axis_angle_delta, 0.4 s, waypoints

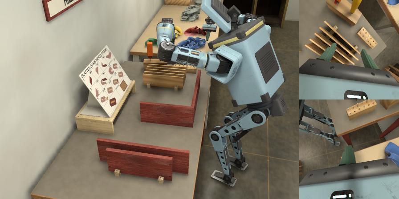R 488 -349 176, -19 61 -77, 96 29 0, 0. L 555 128 259, 19 -25 -95, -57 -81 10, 77. Base. Camera -610 1749 1117, 53 -64 -55, -78 -62 -3

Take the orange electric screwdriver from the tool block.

right position: 0.0 0.0 0.0; gripper: 0.0
left position: 4.2 -0.5 0.1; rotation: -0.31 0.19 0.93 26.4
